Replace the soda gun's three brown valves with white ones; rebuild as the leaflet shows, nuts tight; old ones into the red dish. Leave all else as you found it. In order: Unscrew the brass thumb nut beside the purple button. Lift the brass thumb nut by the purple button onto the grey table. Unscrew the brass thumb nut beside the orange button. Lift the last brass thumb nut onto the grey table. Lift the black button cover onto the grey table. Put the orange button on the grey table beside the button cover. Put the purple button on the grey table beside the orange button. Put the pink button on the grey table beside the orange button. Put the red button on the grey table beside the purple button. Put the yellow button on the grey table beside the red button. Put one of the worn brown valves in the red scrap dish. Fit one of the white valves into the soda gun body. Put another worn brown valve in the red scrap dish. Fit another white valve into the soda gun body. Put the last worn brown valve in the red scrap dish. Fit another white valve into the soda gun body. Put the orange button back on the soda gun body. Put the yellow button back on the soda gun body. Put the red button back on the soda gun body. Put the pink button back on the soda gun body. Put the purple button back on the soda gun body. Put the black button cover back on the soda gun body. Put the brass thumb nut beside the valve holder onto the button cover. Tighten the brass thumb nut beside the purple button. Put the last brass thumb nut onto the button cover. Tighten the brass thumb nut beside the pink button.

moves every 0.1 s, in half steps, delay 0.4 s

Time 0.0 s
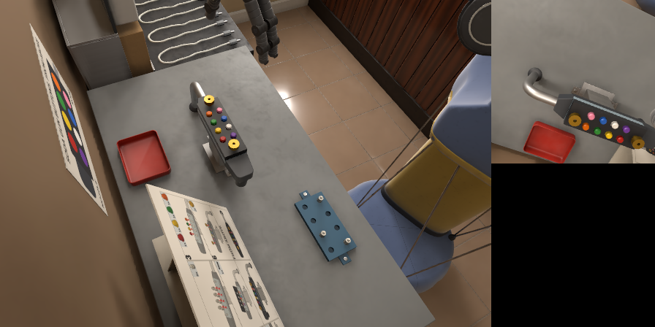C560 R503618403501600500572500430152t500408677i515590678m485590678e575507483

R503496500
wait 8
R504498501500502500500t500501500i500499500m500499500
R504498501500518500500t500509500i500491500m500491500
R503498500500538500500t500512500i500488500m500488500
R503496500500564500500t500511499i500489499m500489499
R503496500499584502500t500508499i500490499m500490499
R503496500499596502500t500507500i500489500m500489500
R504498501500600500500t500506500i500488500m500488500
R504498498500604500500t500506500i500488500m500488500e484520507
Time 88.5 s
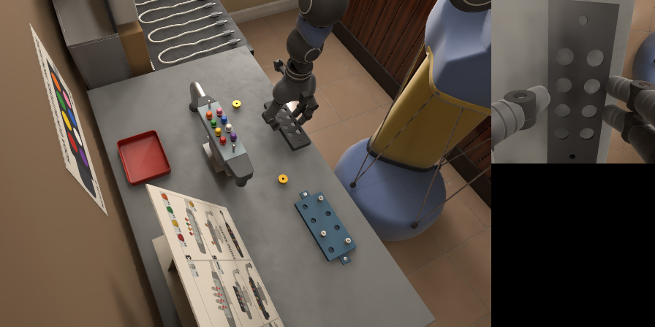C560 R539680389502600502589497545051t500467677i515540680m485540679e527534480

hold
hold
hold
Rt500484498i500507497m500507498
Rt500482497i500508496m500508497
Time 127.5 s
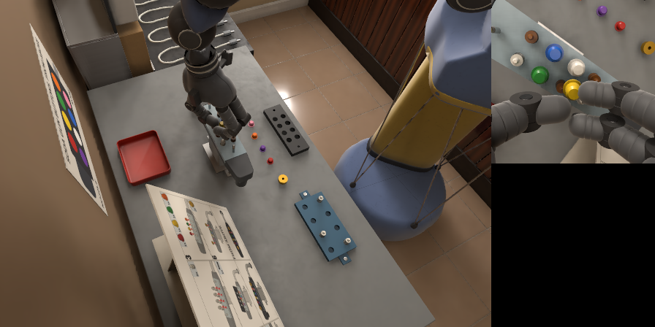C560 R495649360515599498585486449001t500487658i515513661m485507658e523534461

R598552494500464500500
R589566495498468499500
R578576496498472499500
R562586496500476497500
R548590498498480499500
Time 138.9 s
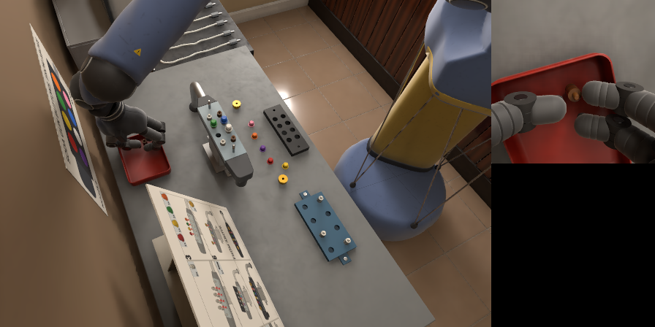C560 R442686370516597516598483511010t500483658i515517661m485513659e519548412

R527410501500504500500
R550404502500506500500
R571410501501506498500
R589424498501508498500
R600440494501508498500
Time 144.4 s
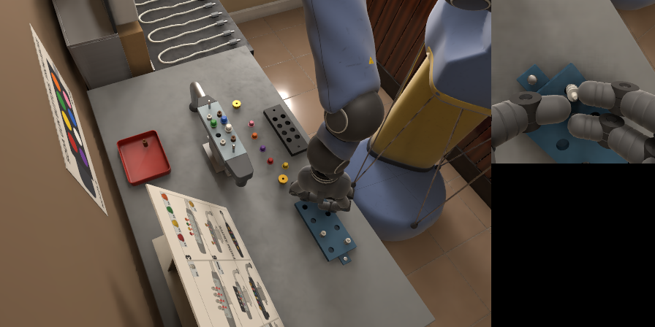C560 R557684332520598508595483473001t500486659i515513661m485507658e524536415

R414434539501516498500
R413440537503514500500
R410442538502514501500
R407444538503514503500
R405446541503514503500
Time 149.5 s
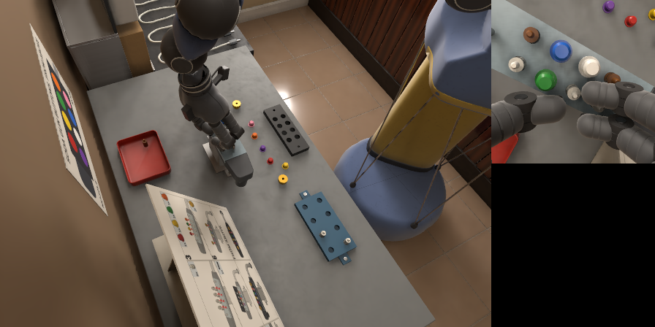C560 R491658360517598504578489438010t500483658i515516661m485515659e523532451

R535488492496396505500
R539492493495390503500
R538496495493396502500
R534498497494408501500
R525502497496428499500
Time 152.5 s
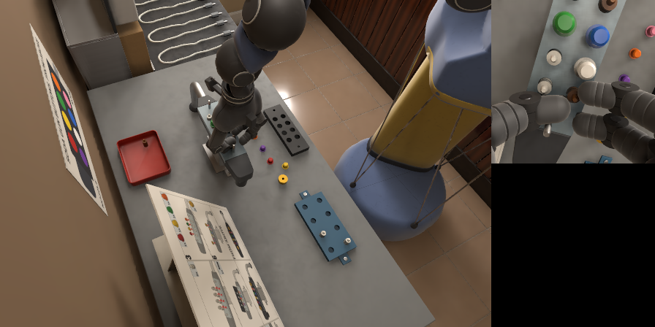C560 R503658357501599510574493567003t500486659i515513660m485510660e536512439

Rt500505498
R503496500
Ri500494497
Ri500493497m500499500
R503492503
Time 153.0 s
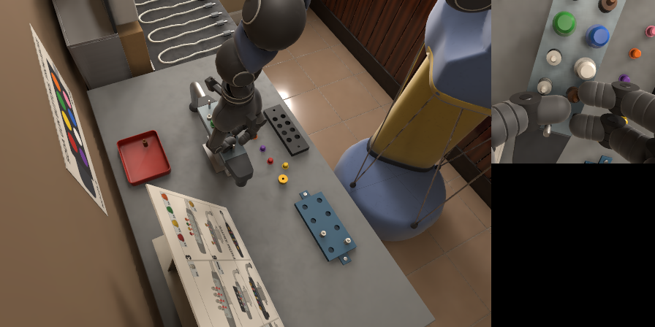C560 R503658357501599510574493567001t500487658i515513661m485508658e536512439

R503482503
R503468503
R503454500499498502500
R492450501499484502500e505494509
R470454502500460500500e498504506
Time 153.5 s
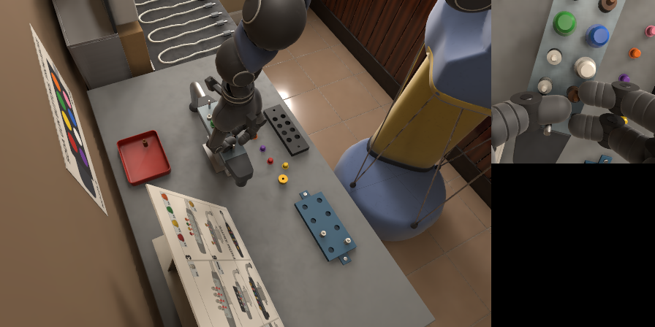C560 R503657357501599510574493567001t500487659i515514661m485507658e537512439

R442478502501442498500e496506486
R416506501502430501500
R403528501502428501500
R402540503500432503500
R404546504499434502500
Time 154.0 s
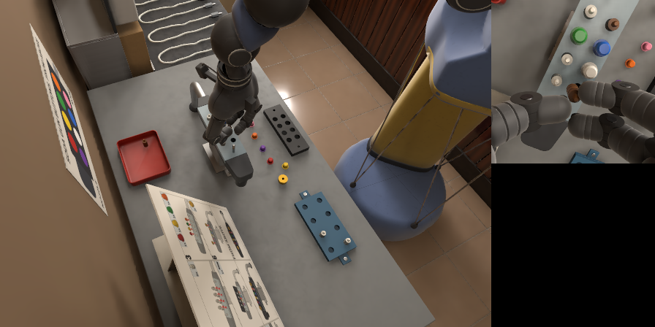C560 R496647357499600509556493583001t500487659i515514661m485507658e539509441

R404550504497436503500
R407554504497440503500
R409558504499442504500
R411562502499442504500
R413562502497442503500
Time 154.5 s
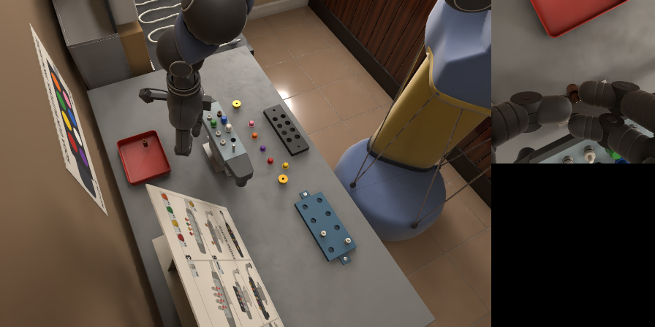C560 R473657357495600508503492600001t500487659i515514661m485507658e537512432

R422560504497446503500
R434554505497452503500i500492496
R453546503497464503500
R470538502499478502500
R486528501499488502500
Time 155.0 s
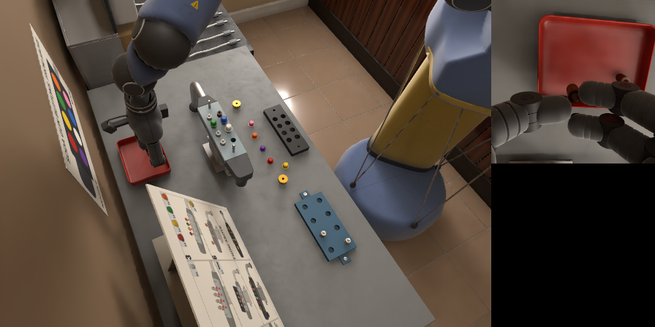C560 R449673358491600503452493588001t500487659i515514661m485507658e531522420

R497520500
R502510501
R503504503
hold
R504496501499500502500
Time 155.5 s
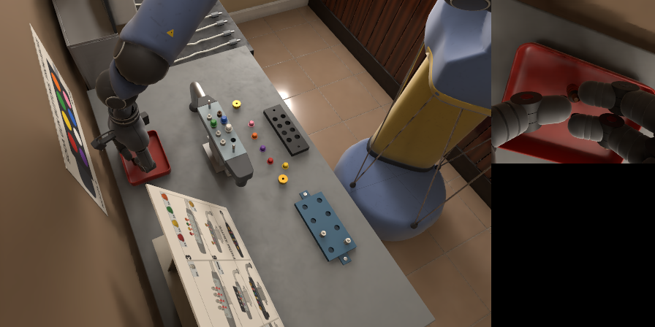C560 R439685358491600501433493574001t500487659i515513661m485507658e526533414

hold
hold
Rt500502499i500496498
Rt500500499i500499500
R502496501t500498500i500502500m500502500
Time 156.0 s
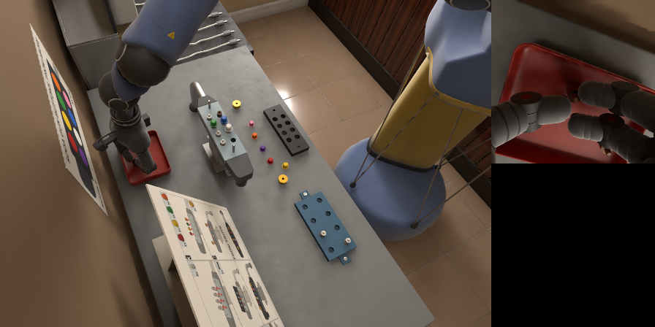C560 R440686358490599500433493574001t500487659i515513661m485507658e526533414

Rt500497500i500503500m500503500
Rt500495500i500505500m500506500
Rt500497500i500502499m500507501
hold
Ri500499499m500504502
R503488503
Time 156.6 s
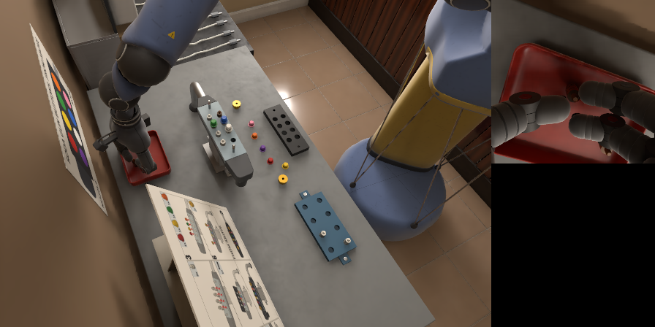C560 R440686358490599500433493574005t500485659i515515661m485508658e526533414

R503476503
R508454499500504500500
R517432495500508500500
R536420488500512500500
R560422477500516500500
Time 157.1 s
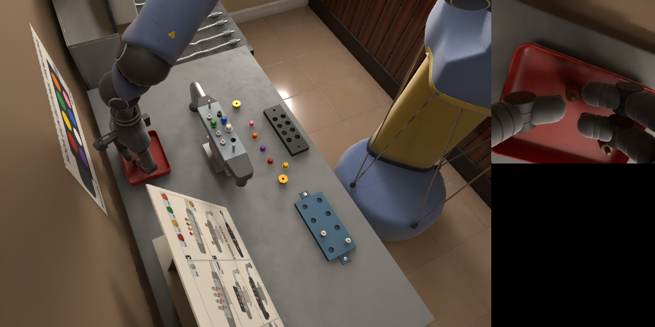C560 R440685358490599500433493574011t500482659i515517660m485515660e526533414

R582434469501520498500e517470517
R594444463501520498500e508480525
R602458464501520498500e499494530
R603466462501518498500e497498523
R606470462501518498500e502496507
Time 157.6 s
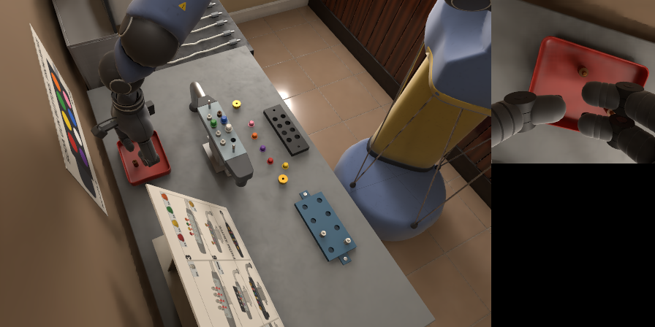C560 R446670356489599501439493579011t500482659i515516660m485515660e532522418

R607474461501518498500e505494497
R608480459501518498500e493510502
R607482461500518497500e490514500
R606486462500518497500e497506487
R607490461501518498500e502502476
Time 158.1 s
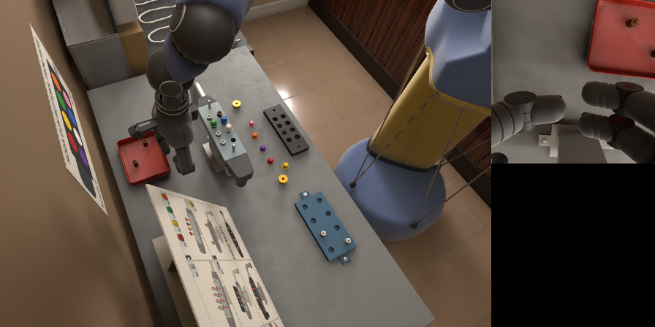C560 R471659346490599502454493588011t500482659i515516660m485515660e534516426

R610494460501518498500e486520479
R610496460500518497500e485524477
R606500462500518497500e495514468
R607504461500516497500e503510456
R607508461501516498500e487530459
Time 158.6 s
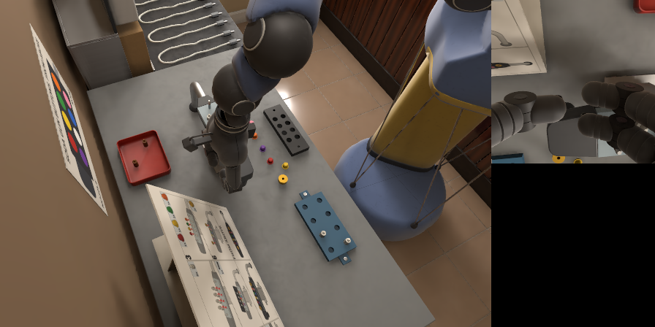C560 R498656335490599504469493595011t500482659i515516660m485515660e535515425

R606514462500518497500e485534455
R603522462500518497500e497522446
R603528462498516499500e495530439
R602538464498516499500e486548437
R592550466498518499500e489548434
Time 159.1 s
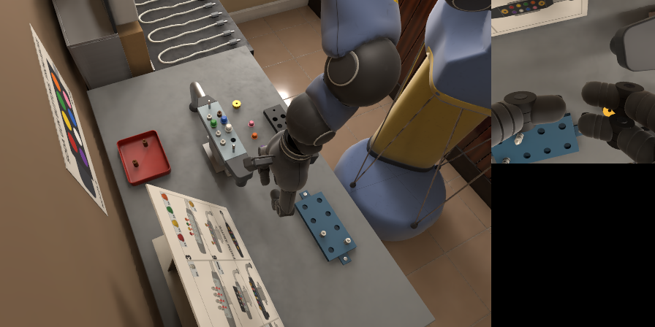C560 R526657324491599506484493598011t500482659i515516660m485515660e534518417

R574560473500514497500e499540435
R555562480500510497500e500538443
R534556489498506499500e494536459
R518542497e492530475
R507526501
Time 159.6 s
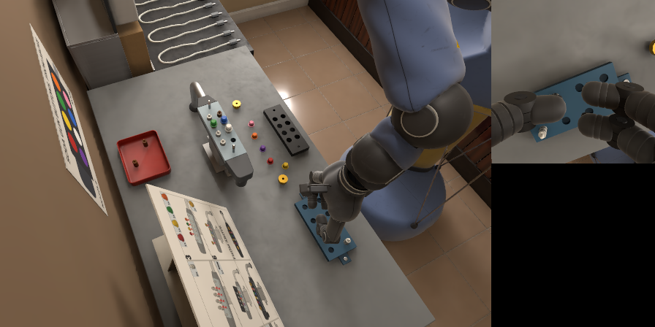C560 R551666315492599507500493600011t500482659i515516660m485515660e533526401

hold
hold
R502496501
hold
R501506498
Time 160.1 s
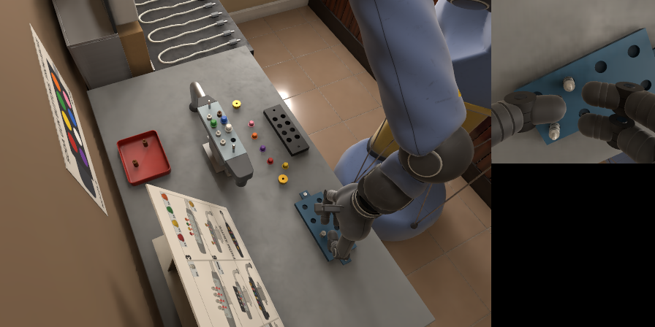C560 R559679312493599507505493600011t500482659i515516660m485515660e534532391

R501518496
R501524496
R501522498
R502514501
R502504501500500500500
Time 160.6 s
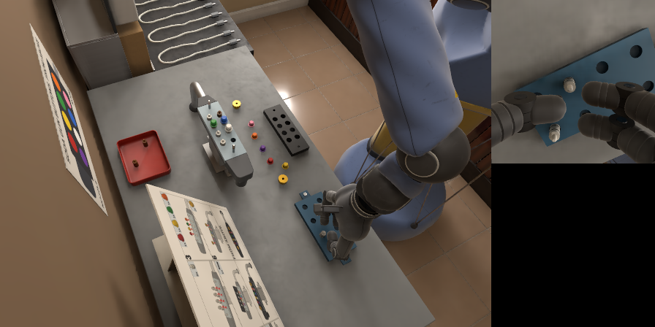C560 R559680311494600507505493600011t500482659i515516660m485515660e533533391

hold
hold
hold
Rt500506500i500495500m500495500
hold
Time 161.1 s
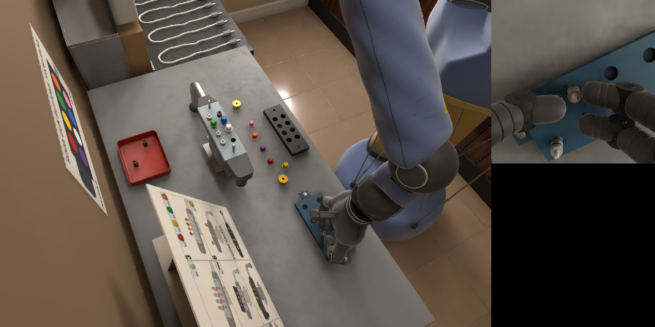C560 R559685311494600507505493600011t500482659i515516660m485515660e533535388

Ri500495500m500495500
Rt500499500i500499500m500495500
Rt500500499i500498499m500500499
Rt500502498i500497498m500499499
Rt500504497i500496497m500499498
Rt500505497
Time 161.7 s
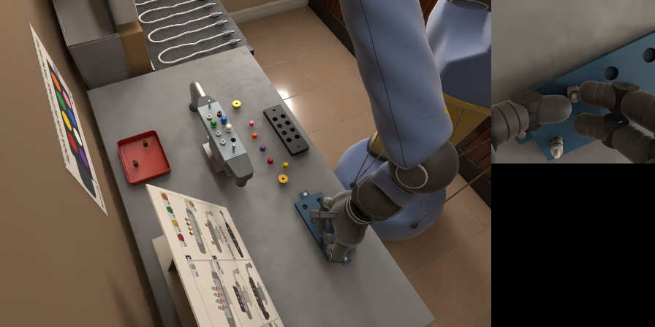C560 R559685311494600507505493600003t500487659i515514661m485511660e533535388

Ri500495498m500498499
Rt500504498i500494497
hold
Rm500499500
hold
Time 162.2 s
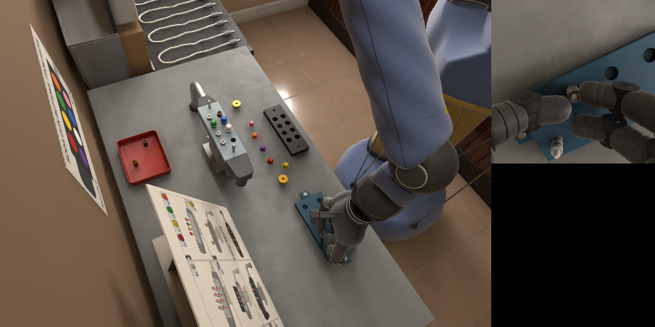C560 R559685311494600507505493600002t500487658i515514661m485509658e533535388

R503490503
R503478503
R499462504500504500500
R490448510500510500500
R471440526500520500500e485488553
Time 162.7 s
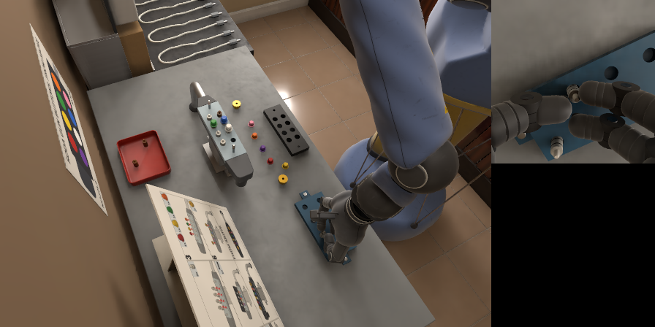C560 R559685311494600507505493600001t500487658i515514661m485507658e533535388

R449436544500528500500e475494575
R432440558502532501500e471498587
R424444565502532501500
R423448566502530501500
R421450565502528501500
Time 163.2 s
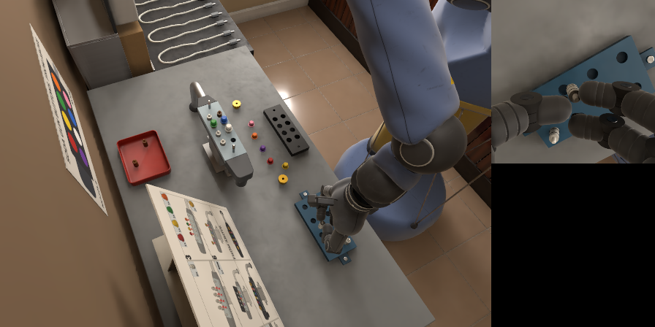C560 R555674314494600507515494599001t500487658i515514661m485507658e532531396

R420452566503528500500
R419454568504530501500e480516582
R420456569503530503500e492500573
R419458571503530503500e515466561
R420462569503530503500e528448548
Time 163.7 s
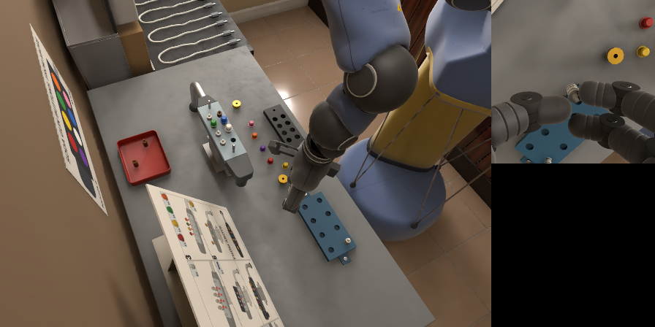C560 R535661331497600508540494591001t500487658i515514661m485507658e525531421

R421468565502530501500e530450540
R429482558502526501500e516474534
R442498549502522501500t500504499i500492496
R465514533502516501500
R485520516
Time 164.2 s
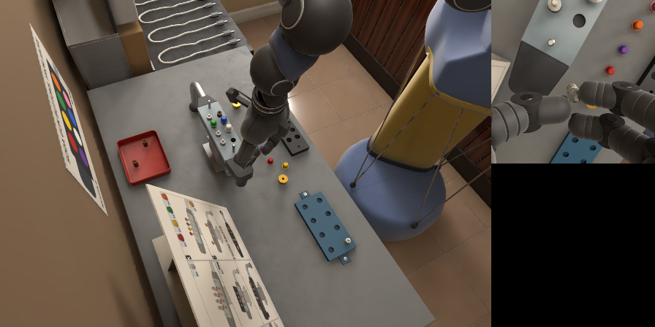C560 R513651348500600509563493577001t500487658i515514661m485507658e526527442

R499514504
hold
R504498501500500503500
hold
hold
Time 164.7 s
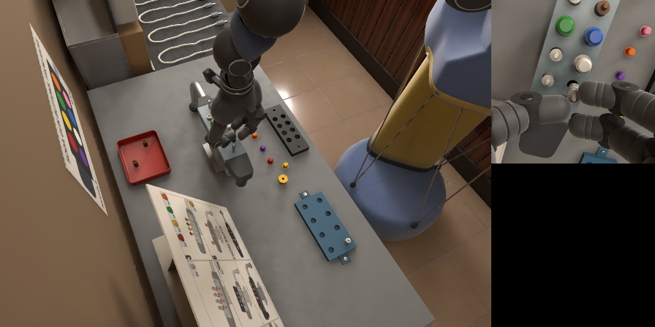C560 R503653357501600510574492567001t500487659i515513661m485507658e526526449

R502498501499498502500
R502500501493498505500
R503502503492500506500
R505502504493500505500
R504502501495500503500
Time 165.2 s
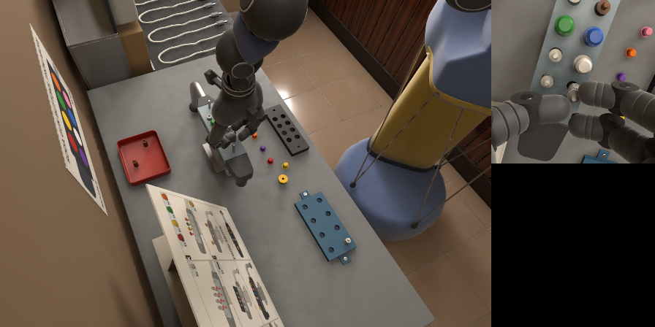C560 R503654357500600510574493567001t500487659i515513661m485507658e527526449

R503502500
R503504500
R503506503
R503508503
R503508503
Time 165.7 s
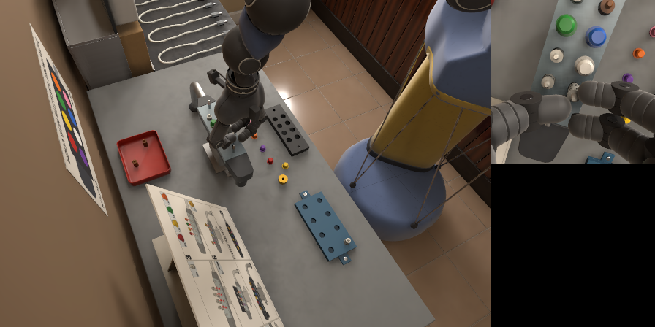C560 R503655357496600505574499568001t500487660i515513661m485507658e525528454

R503506503
hold
Rt500505497i500493497m500499500
R503496500
hold
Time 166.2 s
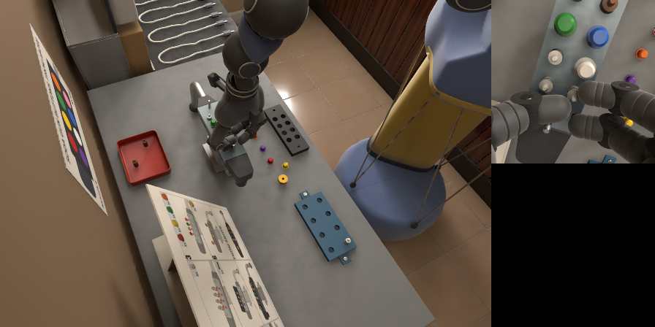C560 R503658357496600505574500568001t500487660i515513661m485507658e525530454

Rt500503498i500496498
Rt500499500i500500499m500501500
Rt500498500i500502500m500502500
Rt500497500i500503500m500504500
Rt500496500i500504500m500507501
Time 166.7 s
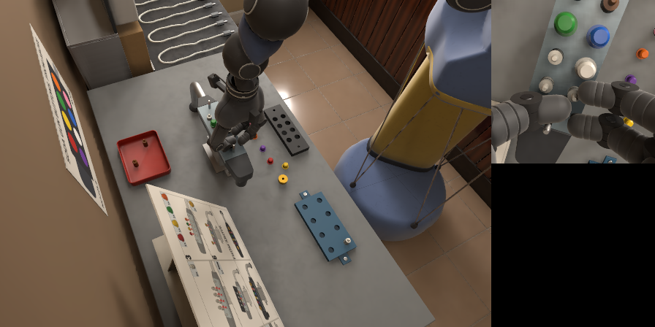C560 R503658357496600505574500568000t500487659i515513661m485506658e525530454

Ri500502499m500507501
Rt500498499m500506501
Rt500500499m500503501
R503490503m500502501
R503476503
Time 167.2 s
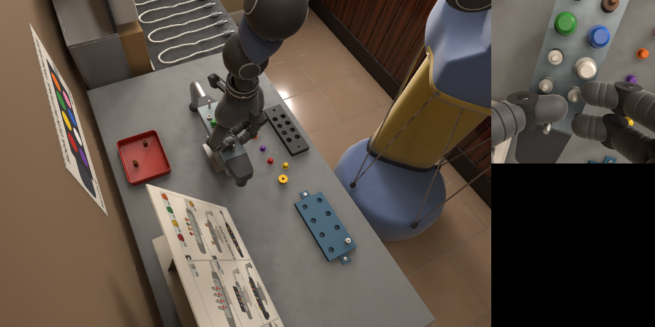C560 R503658357496600505574500568008t500483660i515516661m485511659e525530454

R503466503500490500500
R501462506501474498500
R497470513501450498500
R491480524503426497500
R489488532503412497500
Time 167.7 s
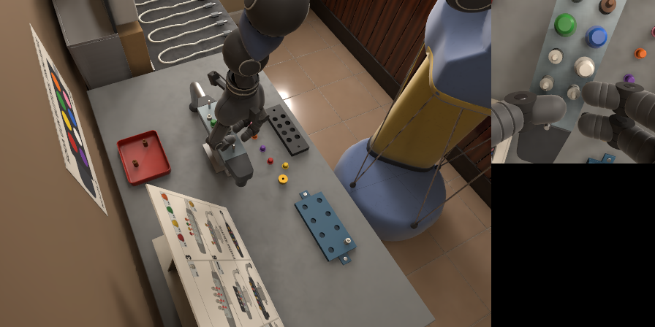C560 R503655357496600504573500568011t500483659i515516660m485516660e525529454

R485492537503406497500
R486492540503404497500
R486492540503406497500
R486494543504406498500
R484498541504404498500
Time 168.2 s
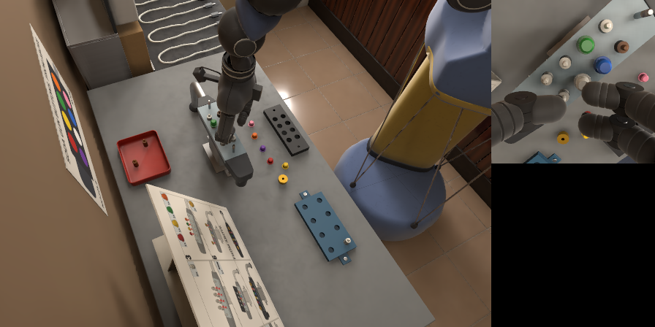C560 R500650362497600504524497597011t500483659i515516660m485516660e529523458

R484498541504404501500
R488500537504414501500
R492500529503430503500
R495504519502450501500
R497504513502468501500
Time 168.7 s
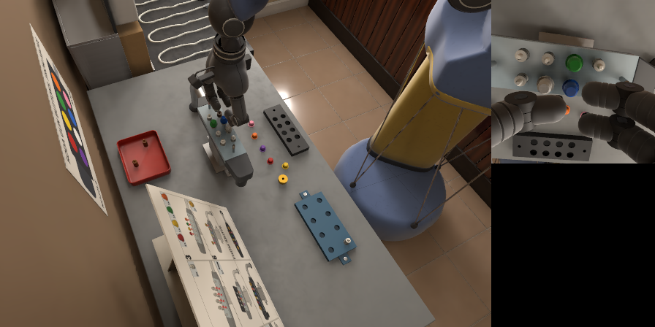C560 R496650373496600504441495581011t500483659i515516660m485516660e535517464

R499502507500484500500
R502498501500494500500
hold
R503494503
R503498503
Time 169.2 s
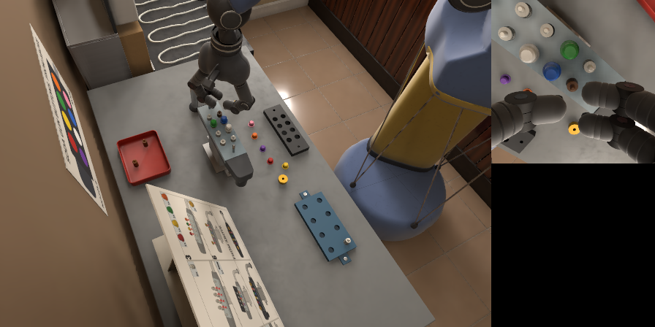C560 R493651379494600503410493543011t500483659i515516660m485516660e539512466

R503508503
R504518501
R504522501
R503520503500502500500
R503516503
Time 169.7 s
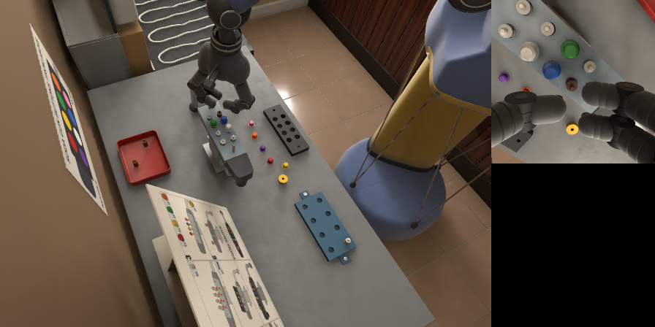C560 R493652379494600503410493542011t500483659i515516660m485516660e539512466

R504510501
R503504500
hold
hold
hold
